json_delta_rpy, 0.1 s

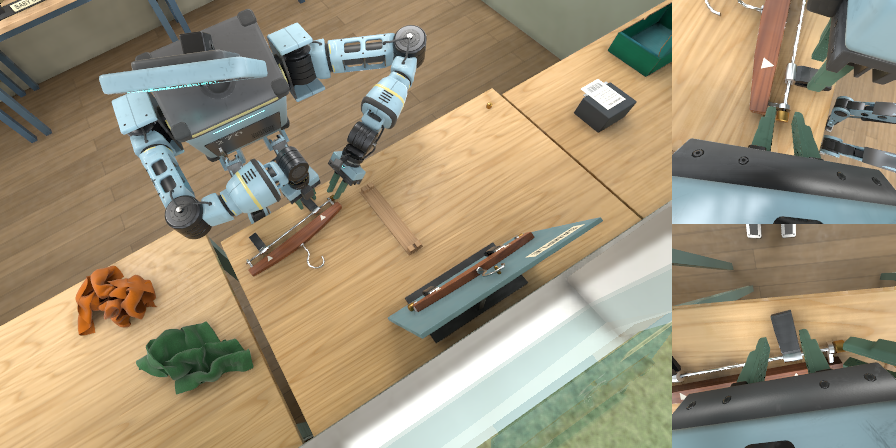R 397 82 34, 0 0 -100, -22 98 0, 41. L 414 173 36, 14 -62 -77, -98 -22 0, 23. Base. Camera 1022 20 1074, -43 9 -90, 44 89 -12

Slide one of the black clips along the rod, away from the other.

{"right": {"position": {"x": 0.4, "y": -0.1, "z": 9.4}}, "left": {"position": {"x": 0.4, "y": -0.5, "z": 11.0}}}
